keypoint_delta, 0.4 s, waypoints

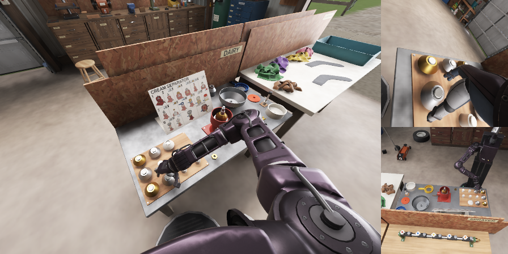R -112 623 212, 9 100 -2, -97 9 20, 81, tips 13 -8 104, 20 86 105, 5 87 105, -8 34 55, -18 33 50. Base. Head -18 50. Camera 680, 0 77 64, 100 0 0

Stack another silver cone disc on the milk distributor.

R501542500t500500500i500501499m500500500r500500499l500501499
